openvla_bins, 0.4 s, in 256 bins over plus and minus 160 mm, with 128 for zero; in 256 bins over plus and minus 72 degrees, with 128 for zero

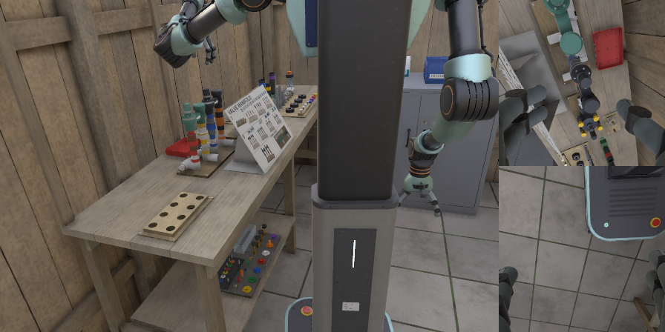R 545 156 1190, 8 90 44, -99 2 13, 126, tips 0 -75 146, 12 74 147, -12 74 147. L -190 -432 1420, -2 78 62, -76 -42 50, 69, tips 0 44 146, 12 -43 147, -12 -43 147. Base. Camera 1451, -8 -90 -43

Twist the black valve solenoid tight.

done
